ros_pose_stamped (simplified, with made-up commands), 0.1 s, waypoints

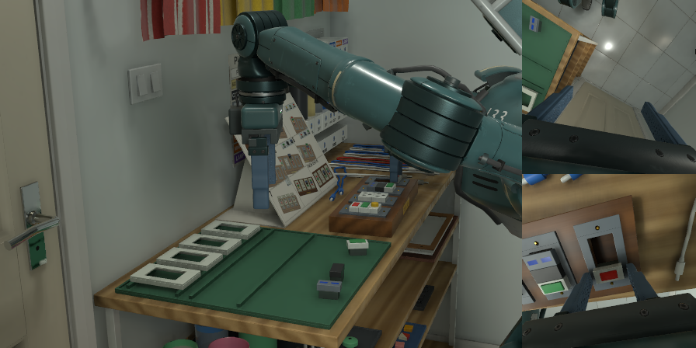R 192 -751 883, 0 0 -100, -27 -96 -1, 56. L 462 207 1122, 0 0 -100, 0 100 0, 110. Base. Camera 373 1166 1396, 9 -96 -26, -100 -9 -3
right_pose: {position: {x: 0.1919, y: -0.7513, z: 0.8833}, orientation: {x: -0.991, y: 0.134, z: -0.002, w: 0.003}}
right_gripper: {position: 0.0557}
left_pose: {position: {x: 0.4620, y: 0.2071, z: 1.1224}, orientation: {x: 0.000, y: -1.000, z: 0.000, w: 0.000}}
left_gripper: {position: 0.1100}
base: {forward: 0.0000, left: 0.0000, turn_left: 0.000}

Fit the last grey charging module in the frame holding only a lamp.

right_pose: {position: {x: 0.1962, y: -0.7350, z: 0.9147}, orientation: {x: -0.991, y: 0.133, z: -0.001, w: -0.004}}
left_pose: {position: {x: 0.4619, y: 0.2067, z: 1.1217}, orientation: {x: 0.000, y: -1.000, z: 0.000, w: 0.000}}
base: {forward: -0.0004, left: 0.0002, turn_left: 0.000}
